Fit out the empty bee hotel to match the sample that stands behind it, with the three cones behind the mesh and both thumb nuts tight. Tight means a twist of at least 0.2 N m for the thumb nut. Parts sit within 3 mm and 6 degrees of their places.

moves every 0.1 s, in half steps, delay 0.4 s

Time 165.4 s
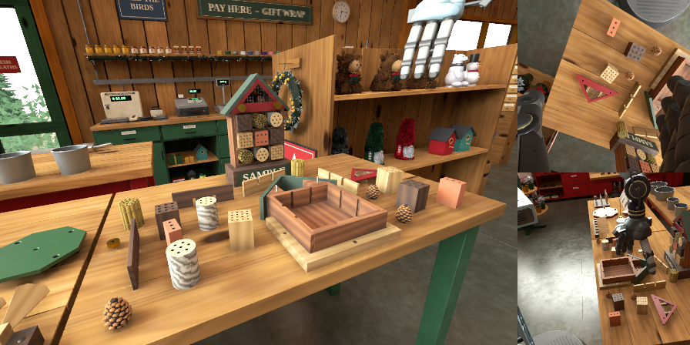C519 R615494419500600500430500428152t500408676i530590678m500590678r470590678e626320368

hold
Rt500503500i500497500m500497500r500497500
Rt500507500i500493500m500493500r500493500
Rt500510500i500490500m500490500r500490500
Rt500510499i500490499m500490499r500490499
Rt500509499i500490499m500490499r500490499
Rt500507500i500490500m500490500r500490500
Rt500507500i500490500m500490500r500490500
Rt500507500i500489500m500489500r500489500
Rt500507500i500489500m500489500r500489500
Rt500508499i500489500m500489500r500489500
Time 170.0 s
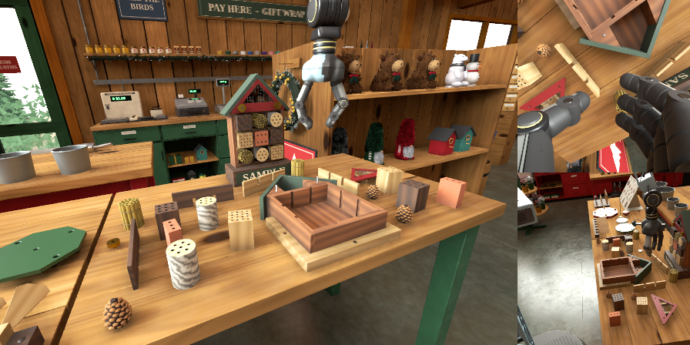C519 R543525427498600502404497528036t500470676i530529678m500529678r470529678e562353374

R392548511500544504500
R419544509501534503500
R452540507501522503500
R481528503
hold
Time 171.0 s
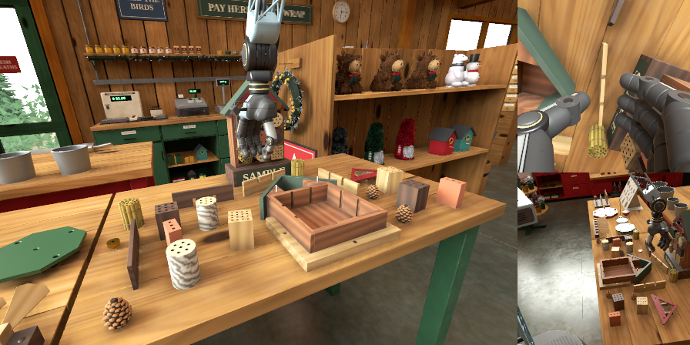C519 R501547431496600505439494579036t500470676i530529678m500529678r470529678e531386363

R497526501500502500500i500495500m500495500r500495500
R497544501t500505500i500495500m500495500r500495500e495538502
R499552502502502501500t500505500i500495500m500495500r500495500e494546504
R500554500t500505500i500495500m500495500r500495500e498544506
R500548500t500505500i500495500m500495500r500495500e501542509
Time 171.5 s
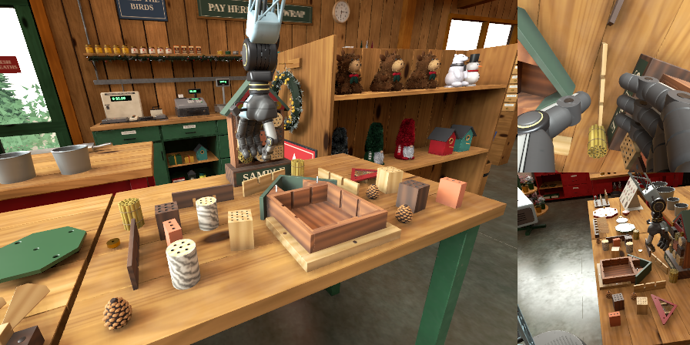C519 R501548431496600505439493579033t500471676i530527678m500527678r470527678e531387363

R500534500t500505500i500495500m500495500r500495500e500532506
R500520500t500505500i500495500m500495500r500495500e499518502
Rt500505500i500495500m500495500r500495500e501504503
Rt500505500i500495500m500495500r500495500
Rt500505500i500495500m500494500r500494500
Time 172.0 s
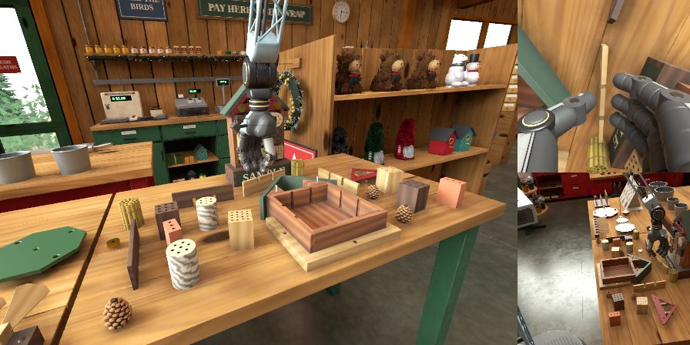C519 R501560432496600506440493580018t500478676i530519678m500519678r470519678e530397364

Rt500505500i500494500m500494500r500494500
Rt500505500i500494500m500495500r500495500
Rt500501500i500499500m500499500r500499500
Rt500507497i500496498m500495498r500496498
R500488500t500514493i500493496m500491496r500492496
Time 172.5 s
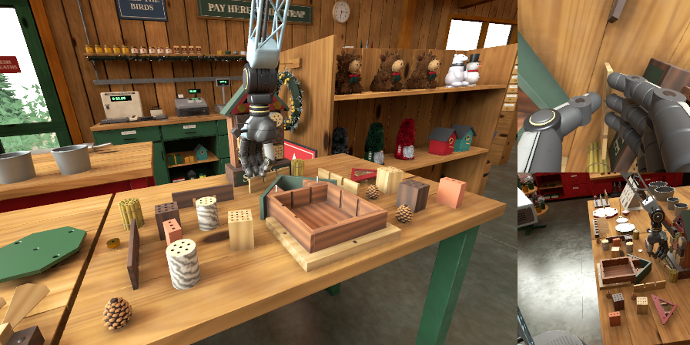C519 R501562432496600506440493580003t500485676i530512678m500512678r470512678e530400365

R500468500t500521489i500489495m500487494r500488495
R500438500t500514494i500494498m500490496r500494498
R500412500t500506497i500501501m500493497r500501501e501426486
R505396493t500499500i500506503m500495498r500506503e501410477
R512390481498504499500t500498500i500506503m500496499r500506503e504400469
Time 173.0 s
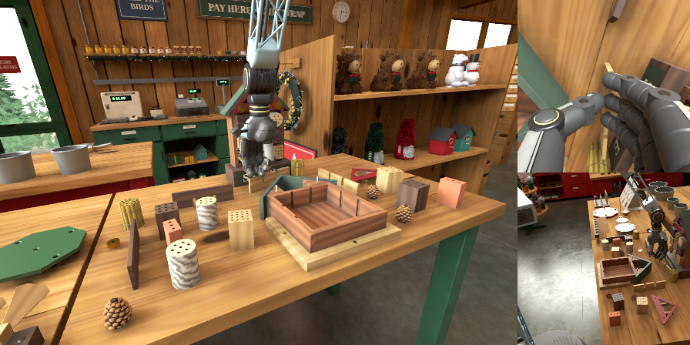C519 R501562432496600506440493580000t500490675i530505677m500509679r470505677e530399365

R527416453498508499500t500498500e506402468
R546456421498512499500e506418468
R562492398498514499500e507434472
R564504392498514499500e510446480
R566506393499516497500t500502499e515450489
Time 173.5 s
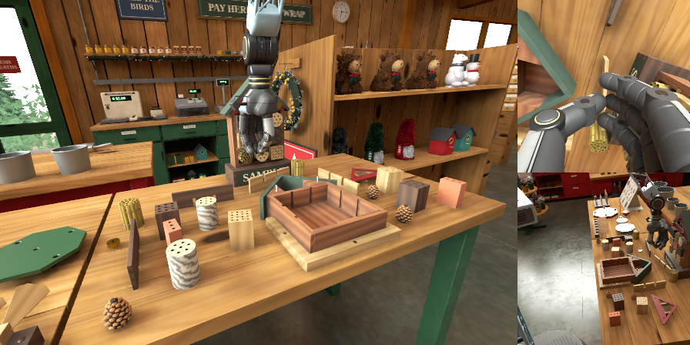C519 R501541430495600507441492580000t500491675i530504677m500510679r470503677e531379360

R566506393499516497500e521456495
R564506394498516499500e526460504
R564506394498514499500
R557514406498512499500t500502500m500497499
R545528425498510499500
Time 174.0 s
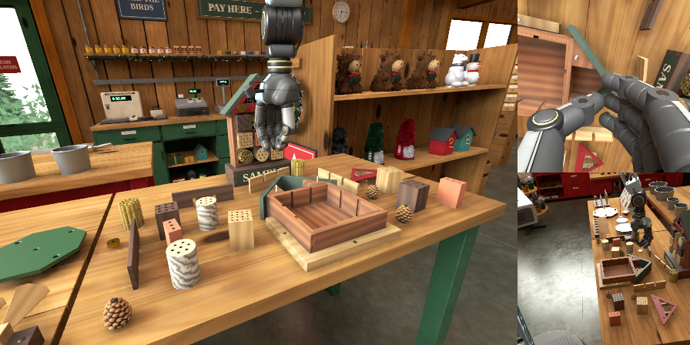C519 R515536407496600507450492586000t500489675i530505677m500509679r470505677e534362355

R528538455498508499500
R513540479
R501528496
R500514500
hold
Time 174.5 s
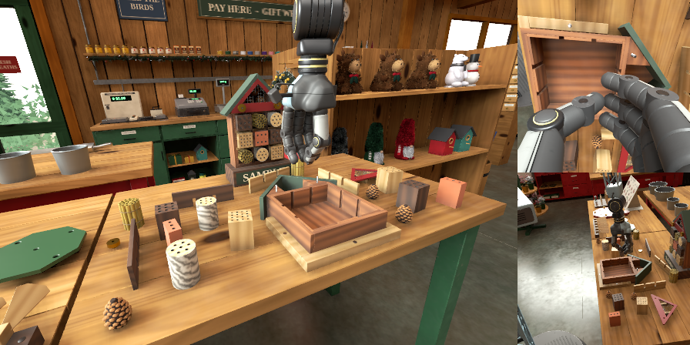C519 R530539383497600508461492592000t500489675i530505677m500509679r470505677e543355360

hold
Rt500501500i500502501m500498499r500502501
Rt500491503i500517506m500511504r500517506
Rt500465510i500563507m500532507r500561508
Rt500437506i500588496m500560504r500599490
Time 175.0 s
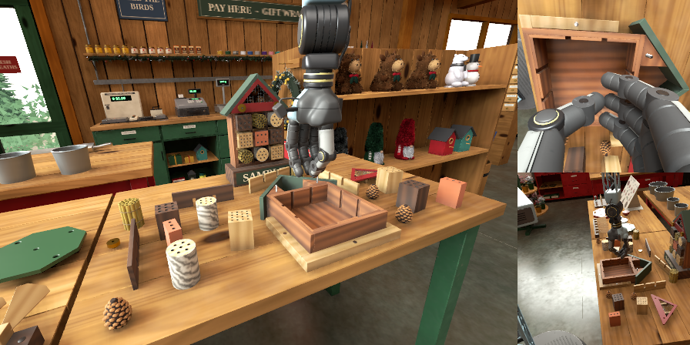C519 R532545380498600507462493592000t500489675i530505677m500509679r470505677e544360364

Rt500434500i500596473m500566497r500594476
Rt500452494i500563471m500546494r500561472
Rt500470491i500529482m500526492
Rt500484494i500511491m500510496r500510491
Rt500491496r500505496
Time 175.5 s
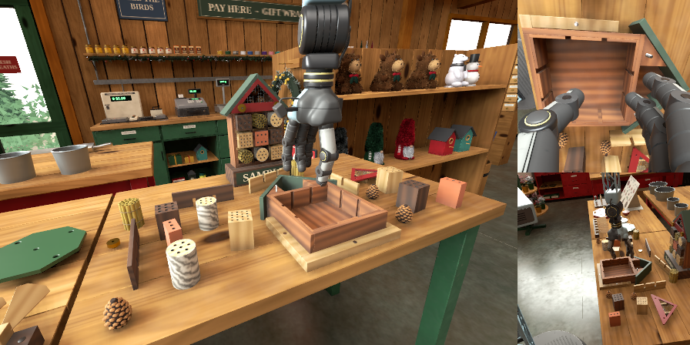C519 R532545380498600507462493592081t500448685i530577683m500553686r470581682e544360364

Rt500498498m500500499r500505496
Rt500504499m500495500
Rt500508499m500492499
Rt500509499m500491499
Rt500510499m500490499
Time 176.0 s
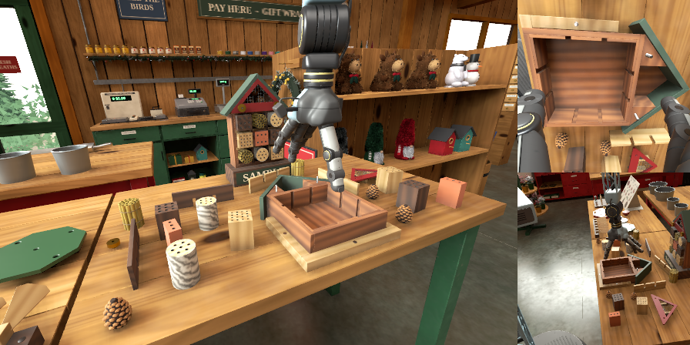C519 R532545380498600507462493592152t500408677i530624658m500590679r470622660e544360364

Rt500509500m500490500
Rt500508500m500490500
Rt500507500m500490500
Rt500506500m500489500
Rt500507499m500489500
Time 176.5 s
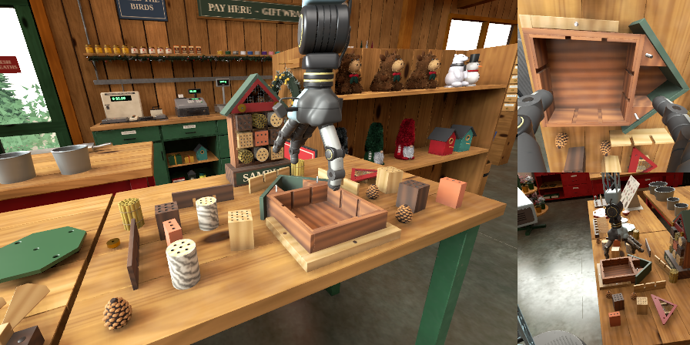C519 R532545380498600507462493592132t500421676i530624657m500576678r470623658e544360364

Rt500507499m500489500
Rt500508499m500489500
Rt500508500m500488500
Rt500509500m500488500
Rt500509500m500488500
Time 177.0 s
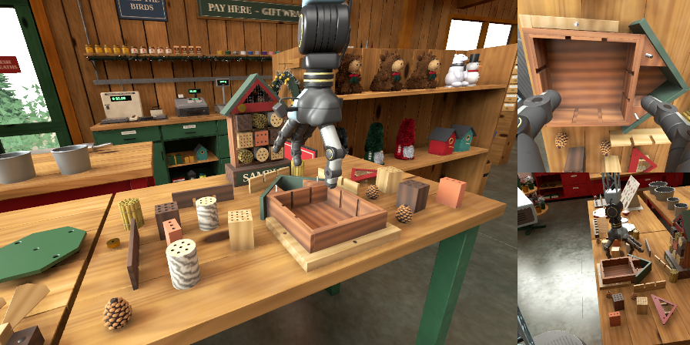C519 R532545380498600507462493592105t500431676i530624657m500560678r470623658e544360364

Rt500510500m500489500
Rt500509500m500489500
Rt500510500m500489500
Rt500510500m500495500
Rt500511500m500495500
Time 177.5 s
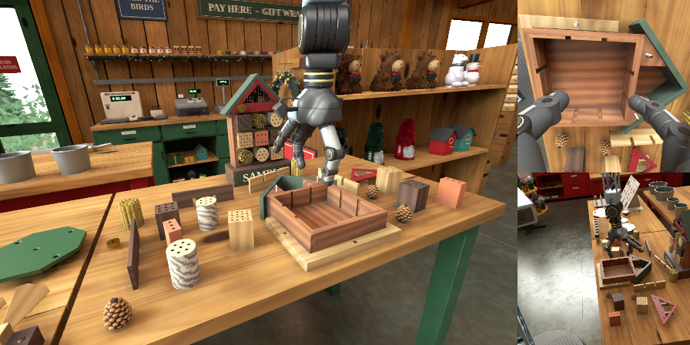C519 R532545380498600507462493592076t500443676i530624657m500542678r470623658e544360364

Rt500512500
Rt500512500
Rt500501500
Rt500505499i500497503m500489498r500499500
Rt500502500i500501500m500499500r500502498
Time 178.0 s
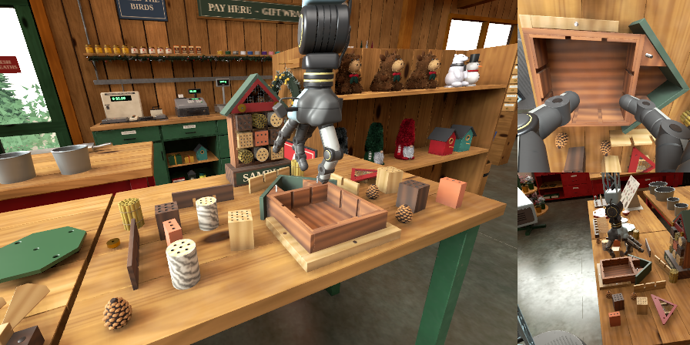C519 R532545380498600507462493592050t500457676i530624657m500531678r470623658e544360364

Rt500505500
Ri500501499m500505501
Rm500497499r500503497
R501500503500502500500t500509498i500497503m500485496r500499501
R507502514500512500500t500500501i500501499m500501500r500503497
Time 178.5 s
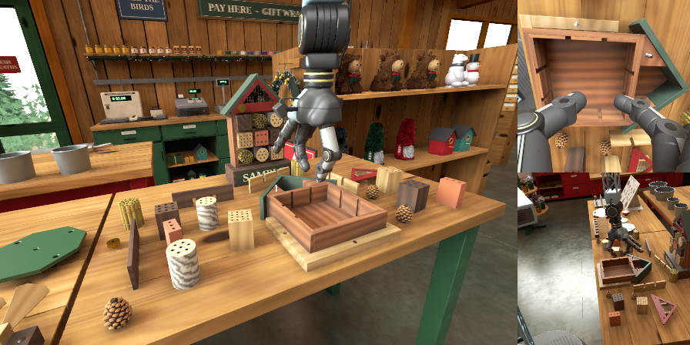C519 R532545380498600507462493592036t500465675i530625657m500525677r470621661e544360364

R516504530500526500500t500500501i500503497m500506502r500505496
R529506552497542501500t500498501
R535506568497554501500r500503497
R541506581497564501500r500501499
R540508583498568499500
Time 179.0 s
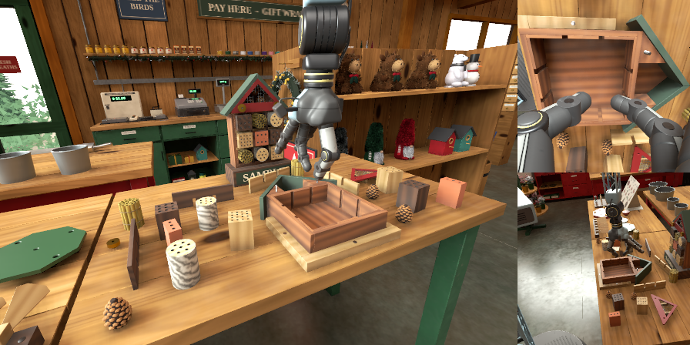C519 R532545382498600507467493594028t500470675i530622660m500522676r470621660e544361365

R542508585500568500500
R541508585500568500500
R545508587501568498500
R543508586501568498500
R542508583501568498500
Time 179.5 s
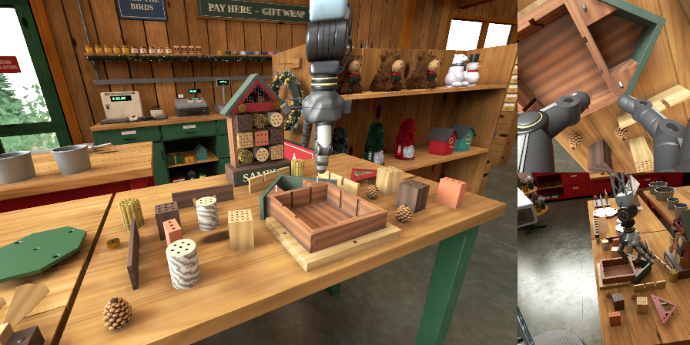C519 R542547400501600505518495598035t500469676i530622659m500528678r470625657e543365366

R542508583503568499500
R542508579503564499500e482560502
R534510567503554497500e488554504
R521518545503536499500e496546509
R512522524503518499500
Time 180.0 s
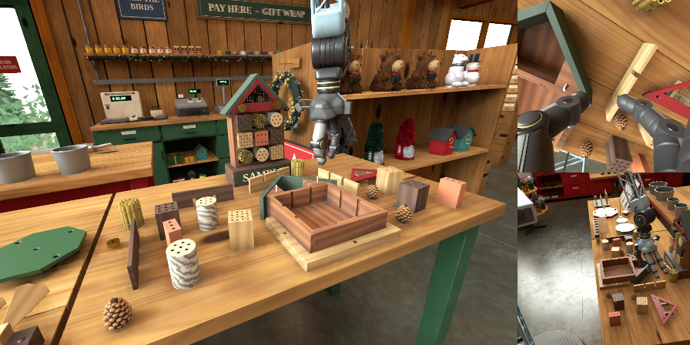C519 R553549422504600503571495570035t500469676i530622659m500528678r470625657e536377364

R507518509
R499506502502502501500
hold
R501500498500500500500
hold
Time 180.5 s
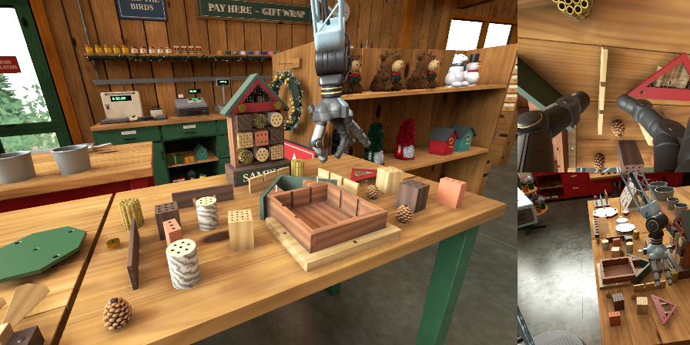C519 R559553434506600502591493542035t500469676i530622659m500528678r470625657e534390366

R500500500t500501500i500503497m500499500
R506506491t500504500m500496500
R513518479t500505500m500494500
R518534471t500505500i500503497m500494500
R517548472t500505500m500494500
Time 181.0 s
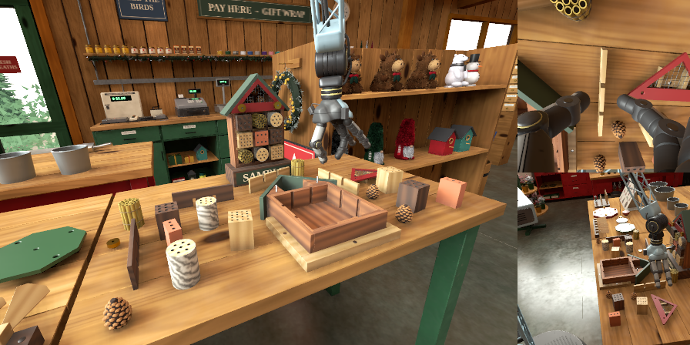C519 R559553434506600503591493541035t500469676i530622659m500528678r470625657e534391367

R513554479t500505500m500494500
R506554490t500505500m500494500
R502542494t500505500m500494500
R501526496t500505500m500494500
R500510500t500505500m500494500
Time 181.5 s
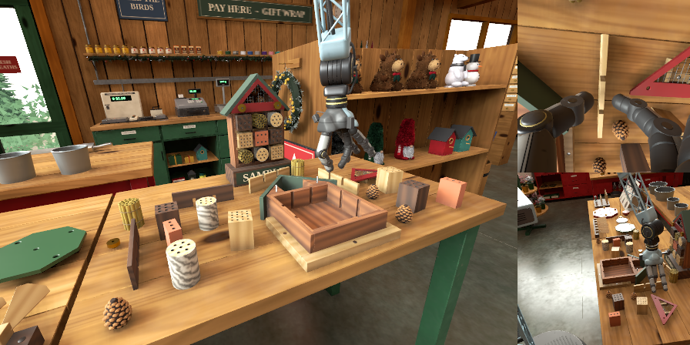C519 R562561429506600503591493542022t500476676i530621660m500521678r470625657e535393369

Rt500505500m500494500
Rt500505500m500494500
Rt500504498i500503497m500492496r500499501
Rt500512494i500500499m500479489r500494505
Rt500520490i500496503m500468481r500493506
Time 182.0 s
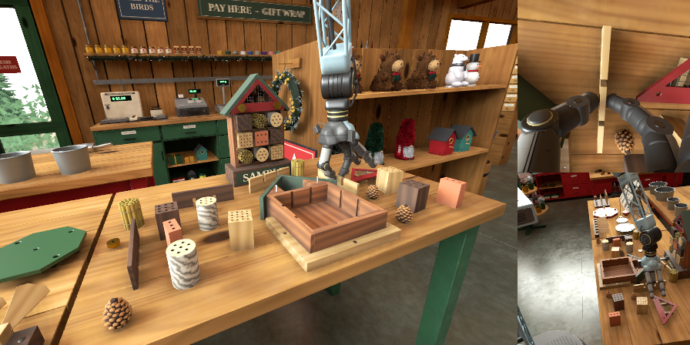C519 R563568428506600503591493541006t500482676i530621660m500512679r470625657e537399371

Rt500521489i500494505m500468480r500493506
R500494500t500521490i500495504m500467481r500492506
R500476500i500496503r500492506e490482487
R500450500r500492506e488464482
R500418500i500497502r500492505e488436476
R500396496501498498500r500492505e492412471
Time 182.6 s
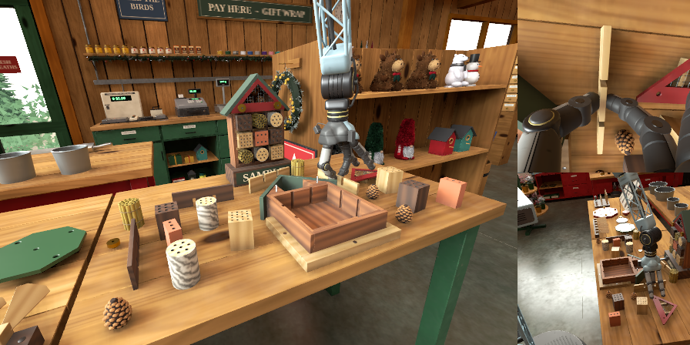C519 R563568428506600503591493541001t500485675i530614666m500509678r470619662e537399371

R494388483500486500500e494400465
R487400463498472499500i500499501r500494503e498402462
R476440437496452499500
R466480413496438500500r500496502
R461504403497430501500r500495502
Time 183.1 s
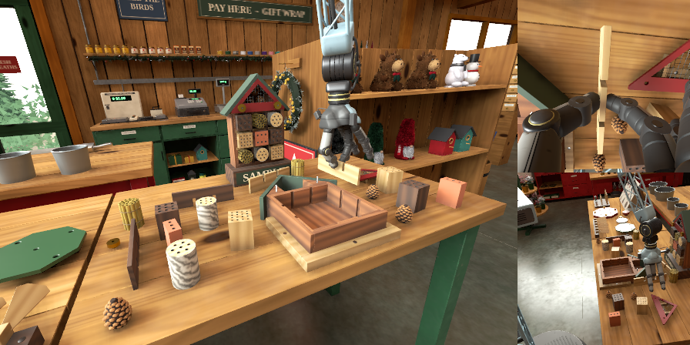C519 R563554428506600503591493542001t500485675i530609670m500509678r470606671e535387367

R463504404497428501500
R466504402497428501500
R464504402497428501500r500498501
R464504402497428501500
R463504404500428500500
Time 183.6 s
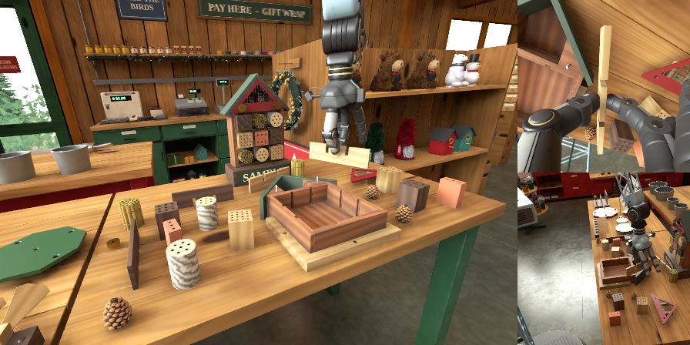C519 R556541411504600505565494576001t500485675i530606671m500509678r470599674e539366363

R464504402500430500500
R464506406500432500500
R468518418499442502500
R476530437499454502500
R488538465500474500500
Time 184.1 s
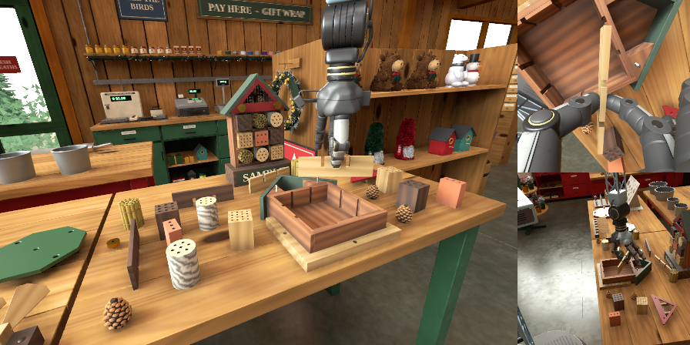C519 R547542387501600506507494600001t500485675i530606672m500509678r470595676e553357370

R496536488
R501524498
hold
hold
hold
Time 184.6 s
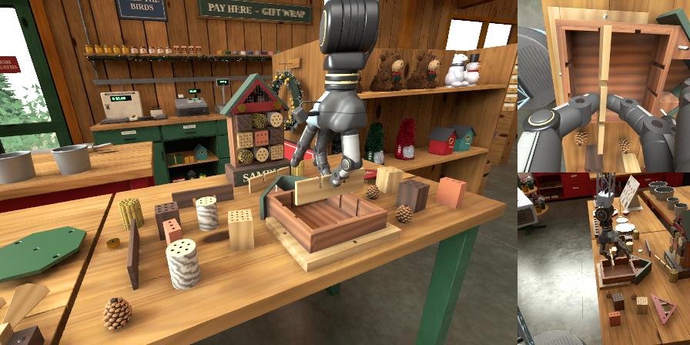C519 R540547369498600506462493592001t500485675i530606672m500509678r470595676e552363372

R498500499499500502500
R501502498500500506500e545510537
R503504499500500511500
R504504501500500511500
R501502503501500509500
